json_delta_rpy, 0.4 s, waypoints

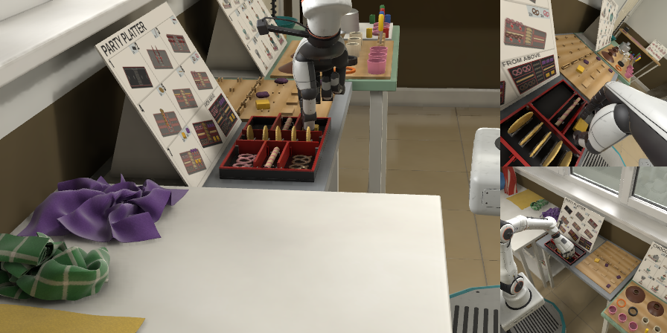R 509 56 769, -1 9 -100, 28 -95 -9, 16, tips 21 41 176, 21 93 178, 9 63 95, -14 59 84, -31 58 76. Base. Camera 169 1582 1266, 27 -89 -35, -96 -28 -4

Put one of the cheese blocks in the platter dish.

{"arm": {"position": {"x": -0.7, "y": 0.0, "z": -7.5}, "rotation": {"roll": 0.7, "pitch": 0.1, "yaw": -0.2}, "grip": 0.00, "thumb": {"thumb_x": 2.0, "thumb_y": 5.0, "thumb_z": -1.0}, "index": {"index_x": 0.6, "index_y": -4.5, "index_z": -0.9}, "middle": {"middle_x": -0.1, "middle_y": 0.0, "middle_z": -0.1}, "ring": {"ring_x": 0.1, "ring_y": -0.3, "ring_z": 0.3}, "little": {"little_x": 0.7, "little_y": -0.1, "little_z": -0.1}}}
